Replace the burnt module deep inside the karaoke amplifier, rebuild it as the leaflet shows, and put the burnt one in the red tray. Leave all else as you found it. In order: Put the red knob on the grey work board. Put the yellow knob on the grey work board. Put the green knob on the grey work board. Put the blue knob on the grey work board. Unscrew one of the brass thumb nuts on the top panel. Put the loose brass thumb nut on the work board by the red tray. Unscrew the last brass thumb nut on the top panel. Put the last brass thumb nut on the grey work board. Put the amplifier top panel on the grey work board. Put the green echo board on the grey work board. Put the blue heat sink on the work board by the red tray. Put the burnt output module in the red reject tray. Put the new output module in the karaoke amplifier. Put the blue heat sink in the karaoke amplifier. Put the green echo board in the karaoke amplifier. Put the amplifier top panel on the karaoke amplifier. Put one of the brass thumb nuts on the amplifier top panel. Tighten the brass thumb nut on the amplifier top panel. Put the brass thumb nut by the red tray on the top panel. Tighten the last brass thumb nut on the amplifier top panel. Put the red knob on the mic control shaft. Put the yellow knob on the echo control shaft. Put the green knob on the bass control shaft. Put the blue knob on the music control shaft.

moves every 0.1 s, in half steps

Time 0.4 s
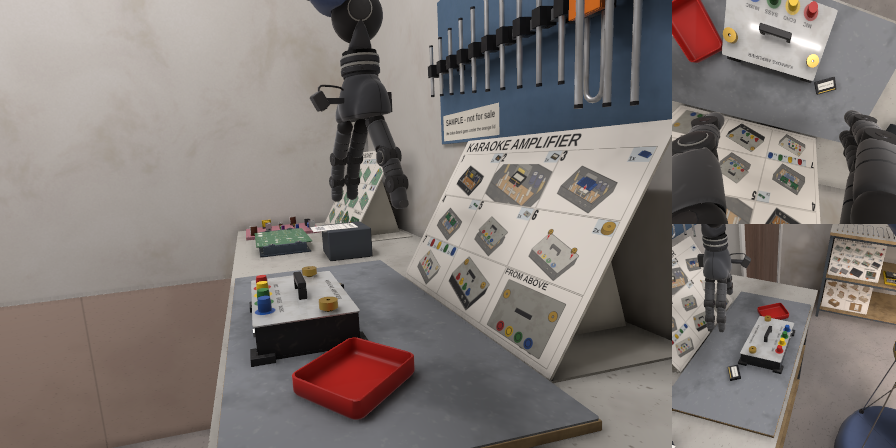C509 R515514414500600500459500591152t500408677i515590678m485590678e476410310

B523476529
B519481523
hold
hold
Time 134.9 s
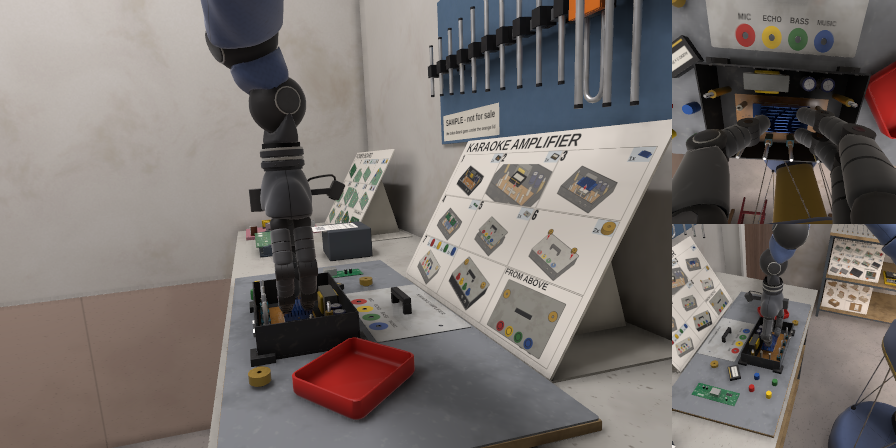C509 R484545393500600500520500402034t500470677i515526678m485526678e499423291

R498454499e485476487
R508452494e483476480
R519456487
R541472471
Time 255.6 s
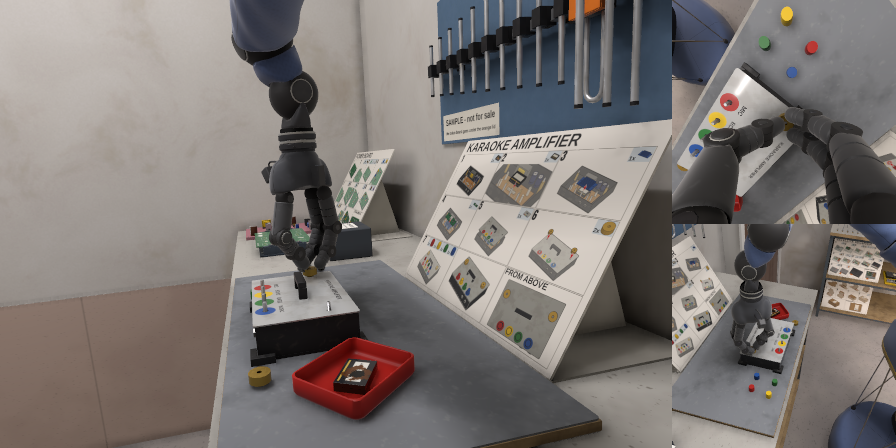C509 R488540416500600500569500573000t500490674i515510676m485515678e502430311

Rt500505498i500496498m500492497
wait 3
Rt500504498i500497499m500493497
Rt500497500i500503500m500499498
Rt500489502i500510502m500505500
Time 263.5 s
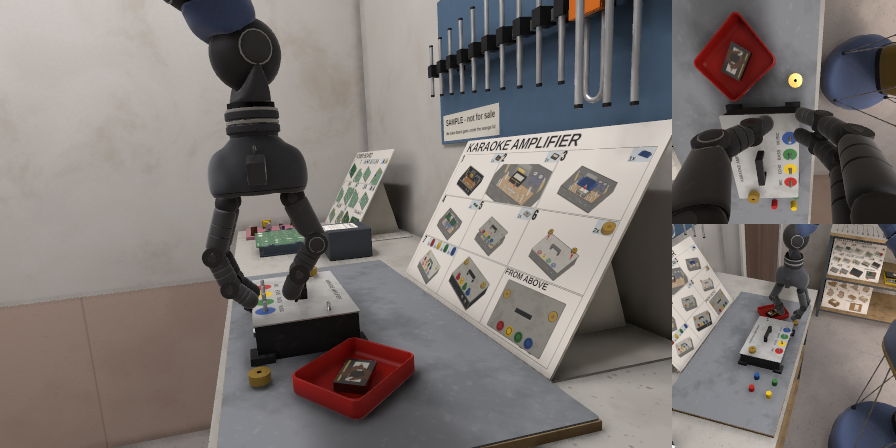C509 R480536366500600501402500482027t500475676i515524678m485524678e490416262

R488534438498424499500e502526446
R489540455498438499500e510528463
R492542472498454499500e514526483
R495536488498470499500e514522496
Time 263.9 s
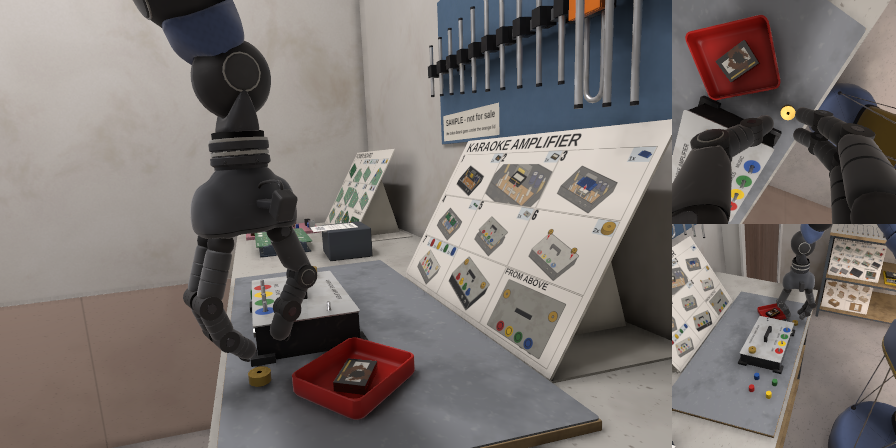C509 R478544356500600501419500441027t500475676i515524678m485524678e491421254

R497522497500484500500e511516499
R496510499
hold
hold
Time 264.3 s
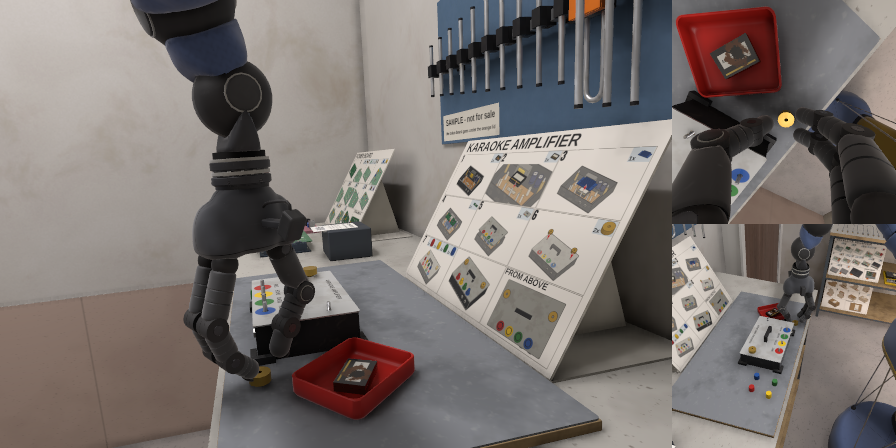C509 R478549354500600500426500433027t500475676i515524678m485524678e493423254

hold
hold
R497502503
R497508503
R497514501499500497500
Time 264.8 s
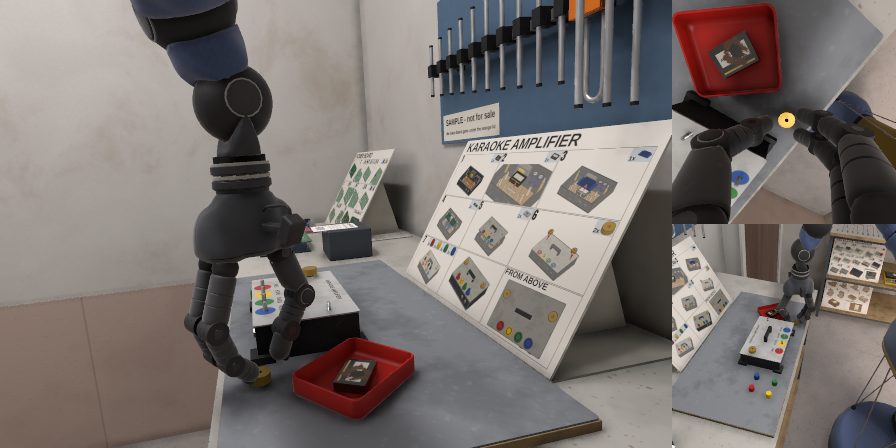C509 R478551355500600500426500433027t500475676i515524678m485524678e493423255

R496516501t500504500i500497500m500496500
R496512501500500500500t500505500i500496500m500495500
R497508501i500496500m500495500
Rt500505500i500496500m500495500
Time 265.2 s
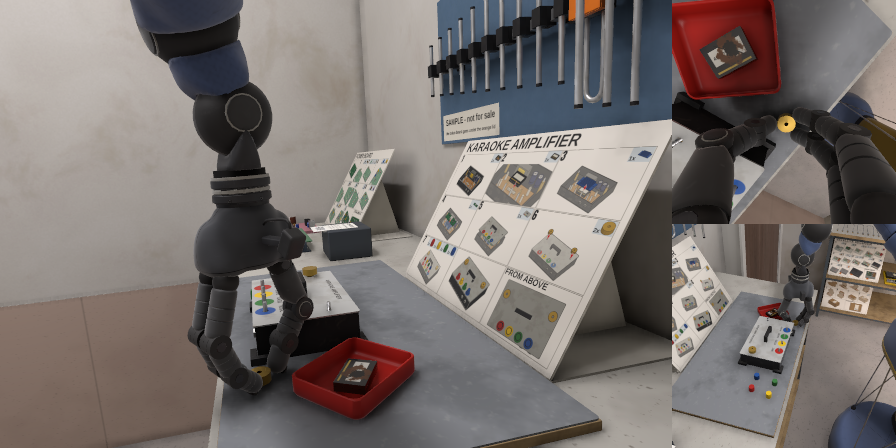C509 R477553355500600500426500433019t500479676i515521678m485520678e495425257

R497500501t500504500i500496500m500495500
Rt500499500i500501500m500499500
Rt500503499i500498499m500497499
Rt500506497i500496498m500495497
Rt500509496i500494498m500494497
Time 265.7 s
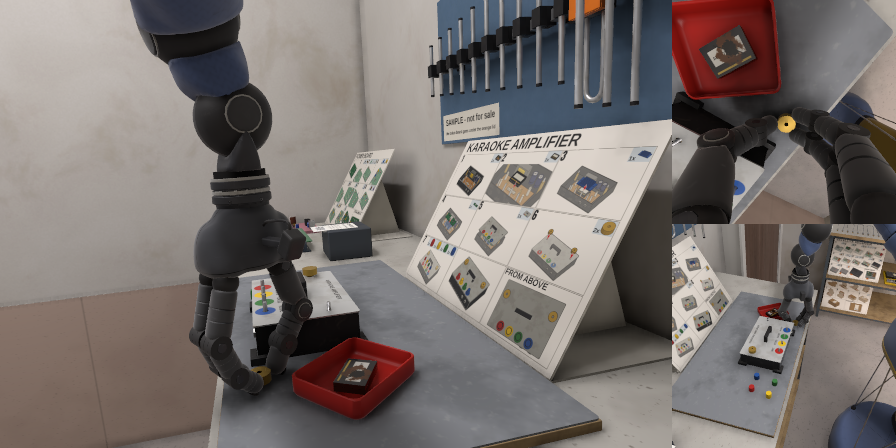C509 R477554355500600500426500433016t500481676i515519678m485518678e495425257

R497496501500498500500t500508497
R497486501500492500500i500494498m500494498
R499472502500480500500
R501460504500454500500e481478488
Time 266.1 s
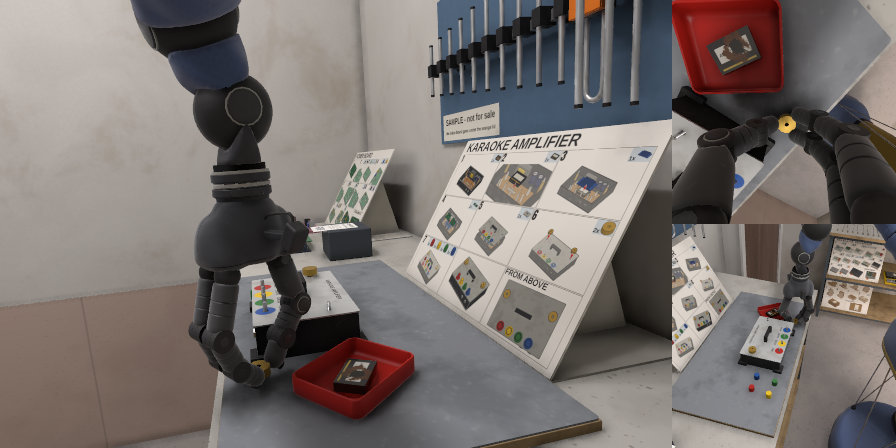C509 R478551355500600500431500427014t500482676i515519677m485517677e494424256

R504450508501430498500e476472490
R507450513499416497500e481476494
R512458516498412499500e487482500
R517466520500412500500e490484505
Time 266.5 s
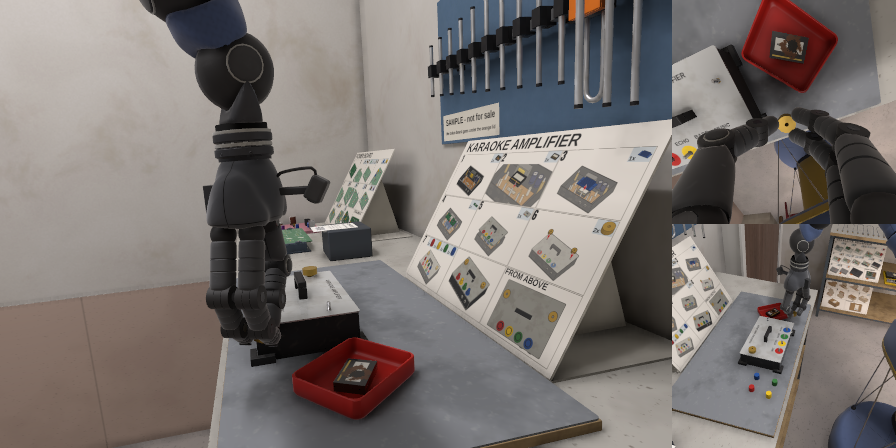C509 R480541357500600500485500401014t500482676i515519677m485517677e489418255

R518470522500412500500e491484510
R519474525500412500500e493486515
R521478528500412500500e496488518
R523482528501412498500e498488520
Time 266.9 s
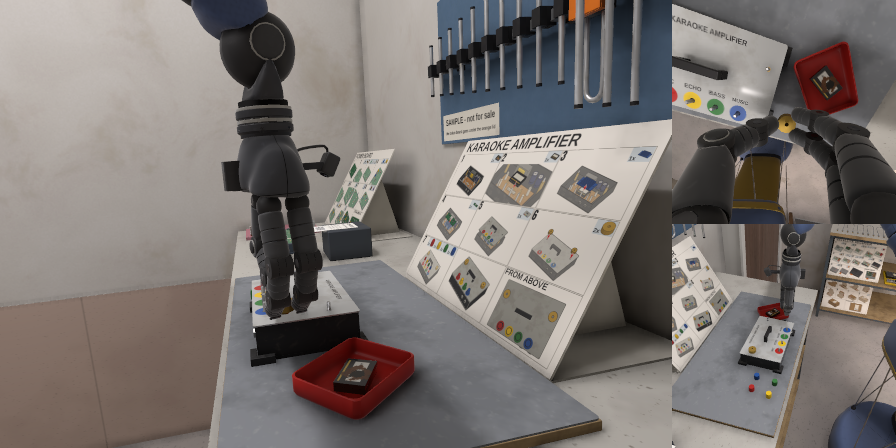C509 R485536362500600500550500414014t500482676i515519677m485517677e487413259

R522486530501412498500e499490523
R524490531500412500500e500492527
R528492532500414500500e501492530
R531494535501414498500e502492532
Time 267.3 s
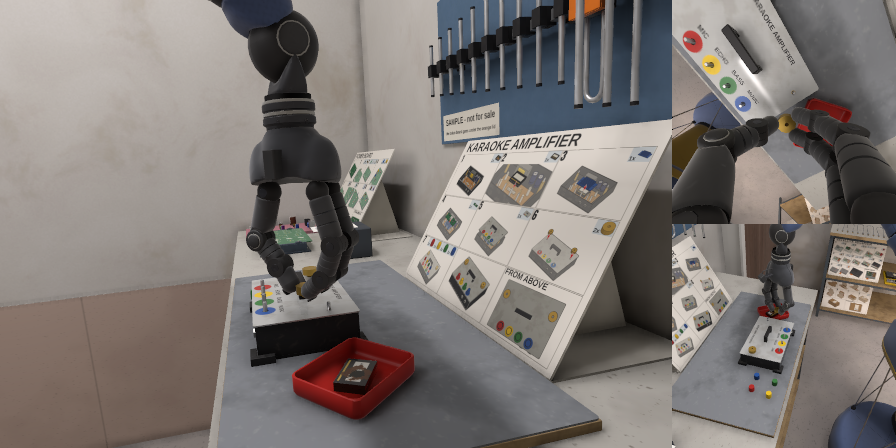C509 R491534369499600500593501464014t500482676i515519677m485517677e487410266

R528498536501418498500e502492534
R521506528501438498500e504498528
R512512516501462498500
R502510507501482498500
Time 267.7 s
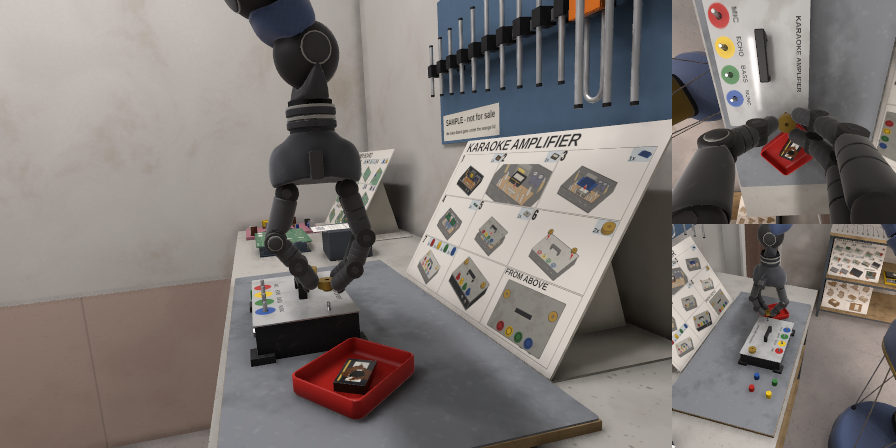C509 R496536375500600500599500511014t500482676i515519677m485517677e487409273

R499506502
R497504501
R497502501502500501500
hold
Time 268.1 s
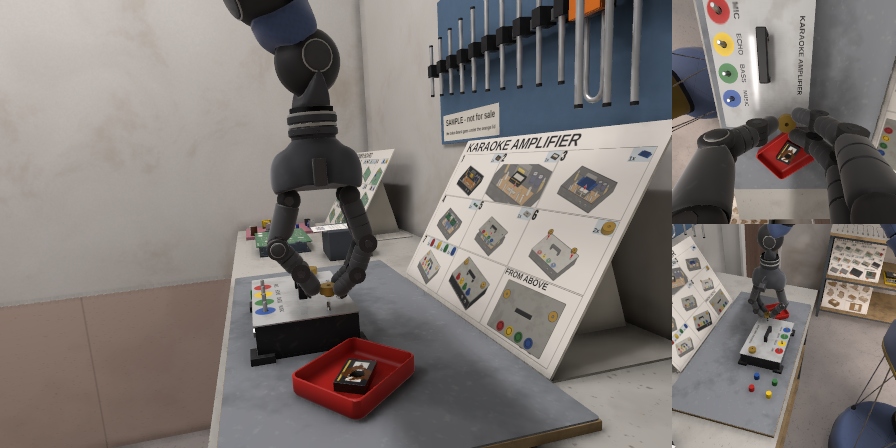C509 R496537375500600500599500513014t500482676i515519677m485517677e488410273

R498496499500500500500
hold
hold
hold
R494500498
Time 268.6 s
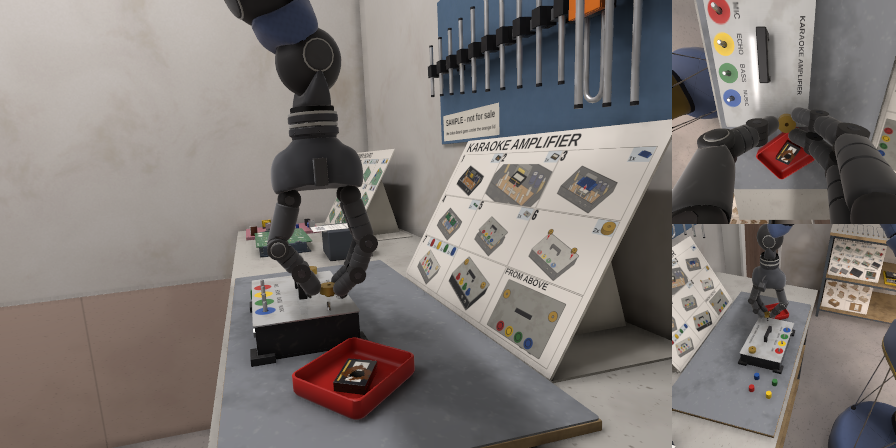C509 R496537375500600501599500513014t500482676i515519677m485517677e488410273

R492502498
R494504500
R496506501
R497506501
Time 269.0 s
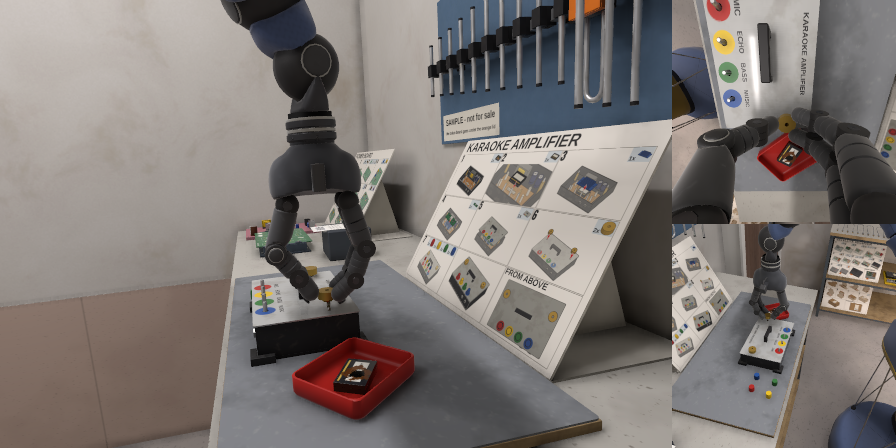C509 R496539375500600500599500513014t500482676i515519677m485517677e489411273

R498504499
hold
hold
hold
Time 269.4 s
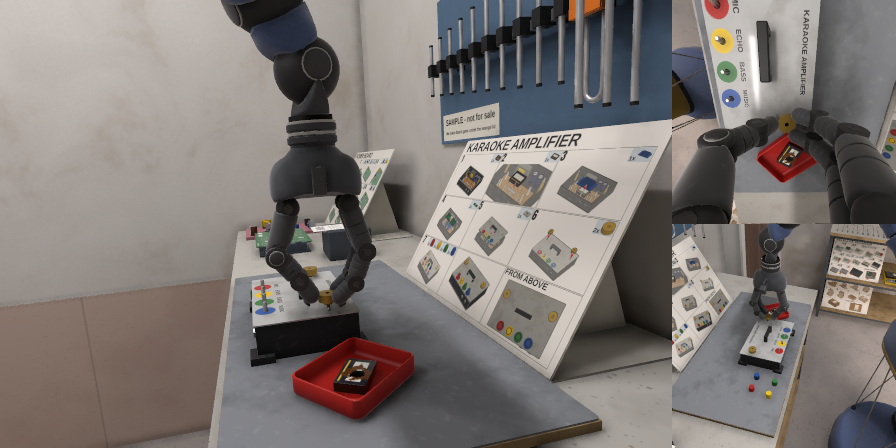C509 R496540375500600501599500513014t500482676i515519677m485517677e489411273

R497502501
R497506501500506500500
R499504504500540500500
R499498504500578500500e510514501
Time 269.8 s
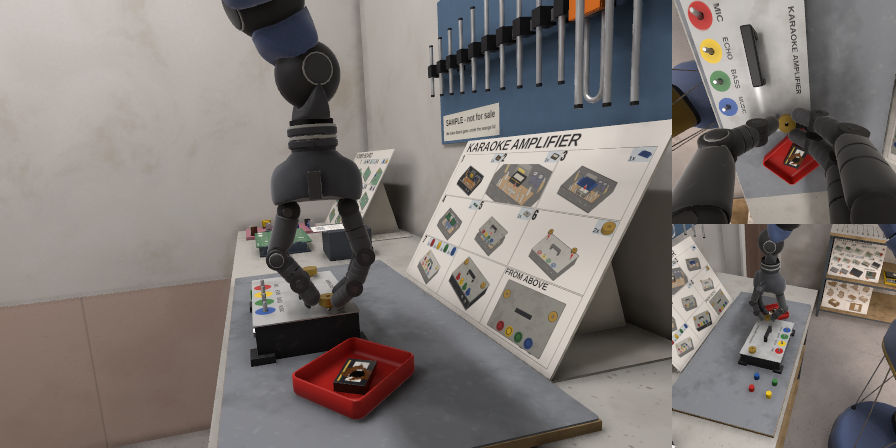C509 R496541375500600501600500492014t500482676i515519677m485517677e490413273

R499498504500592500500
R499498504500594500500
R499498504500596500500e513518498
R499496504500596500500
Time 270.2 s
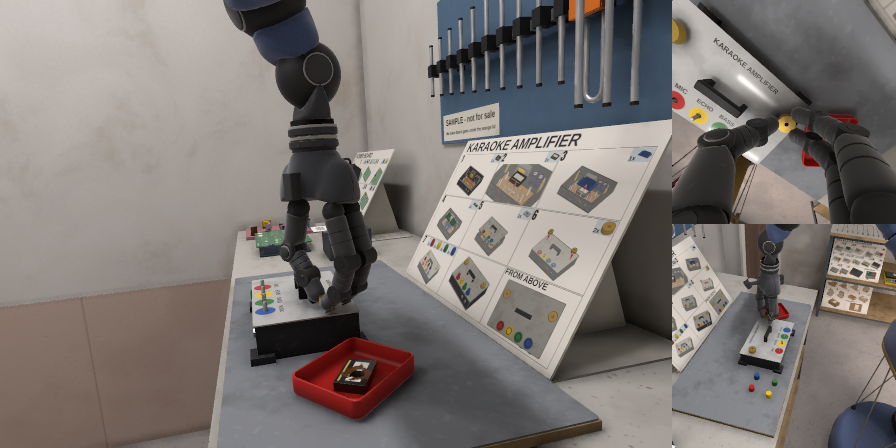C509 R496541376500600501575500434013t500482676i515518677m485517677e492416273

R499496502500594500500e511516497
R501498503500594500500
R501498503500594500500e511518497
R502498501500594500500
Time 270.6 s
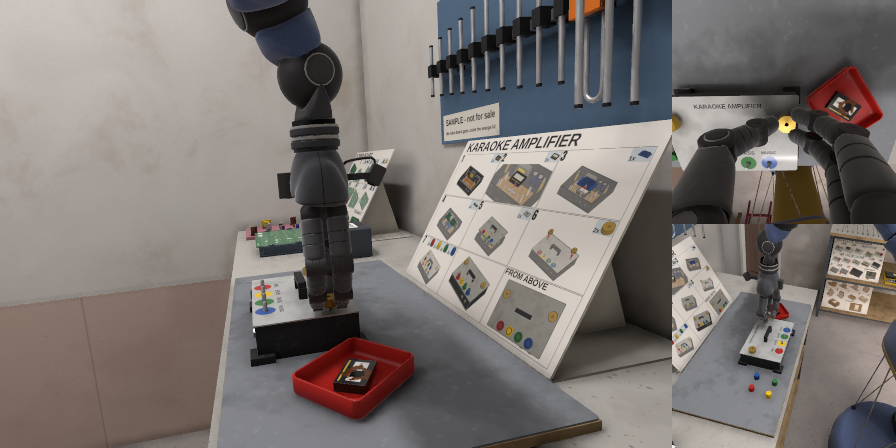C509 R497541376500600500512500401013t500482676i515518677m485517677e495419272

R500496500500596500500
R500498500500596500500e509516497
R501498498498594499500
R500496500498594499500
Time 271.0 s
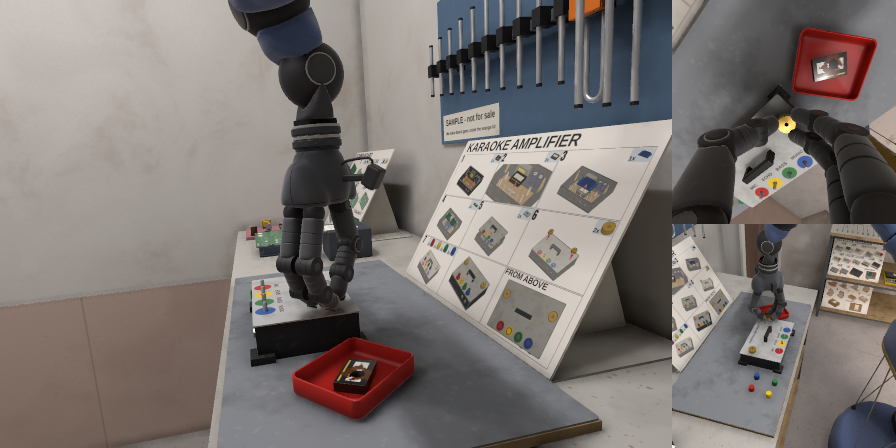C509 R497541376500600500435500424013t500482676i515518677m485517677e497422272

R501498498500594500500e511518493
R499498497500594500500
R499496497500596500500e508516494
R499498497500596500500
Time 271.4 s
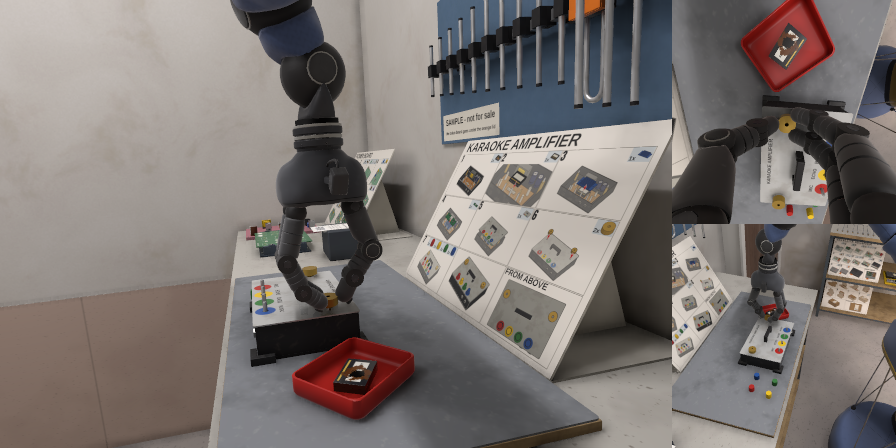C509 R497541375500600500402500478013t500482676i515518677m485517677e499425271

R497498497500594500500e508516494
R497498497500594500500
R496496499500594500500e508516494
R494496498500594500500
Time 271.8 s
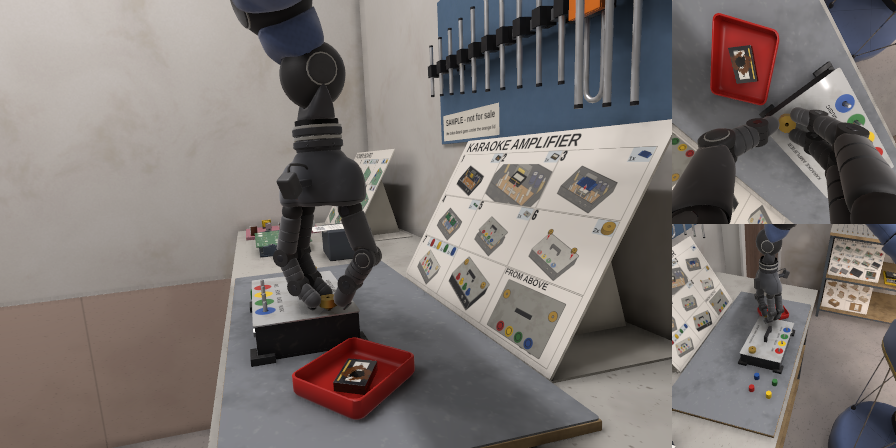C509 R497541375500600500418500557013t500482676i515517677m485518678e500428269

R494496498500596500500e508514496
R494496498499594502500
R494496500499592502500e508514496
R494496500500590500500
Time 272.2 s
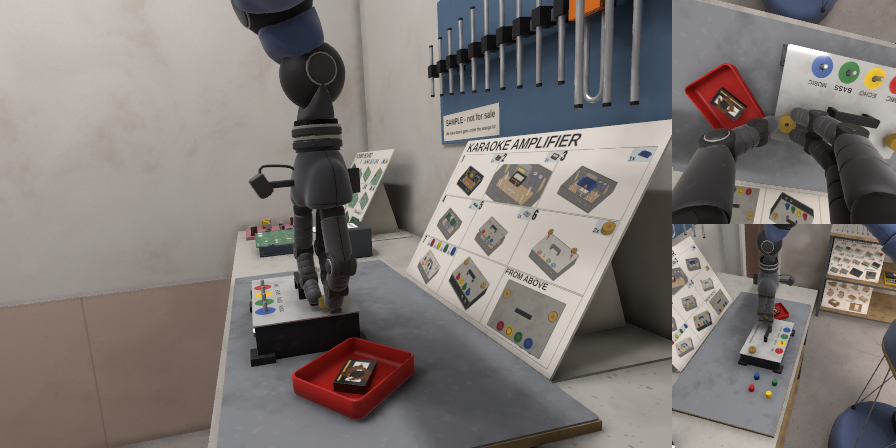C509 R497541374499600500467500594013t500482676i515517677m485518678e502431269

R494496500500590500500e508514496
R496496501500590500500
R495496503500590500500e508514496
R495496503500592500500t500504499i500497500m500496499
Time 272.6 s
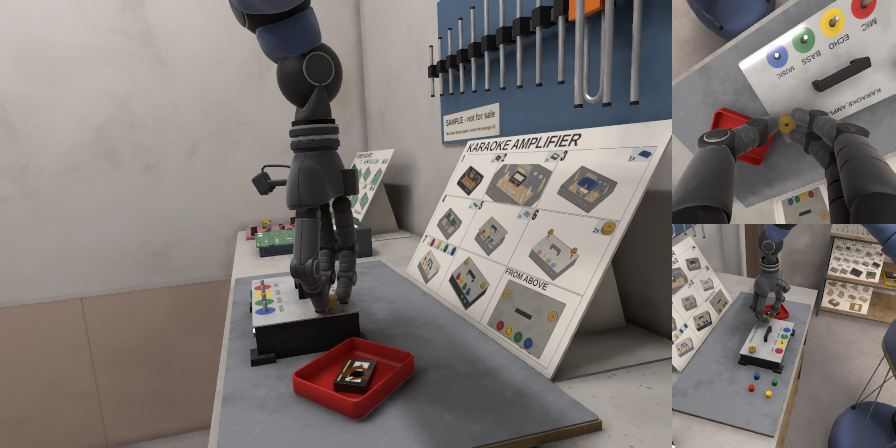C509 R496541374500600500543500590013t500482676i515517677m485518678e503433269

R495496503500592500500t500501500i500499500m500499500e505514497
R495498503500578500500t500499500i500501500m500501500e501506496
R497498501500530500500t500498500i500503500m500503500e492486499
R497498501500480500500t500498500i500503500e485470500
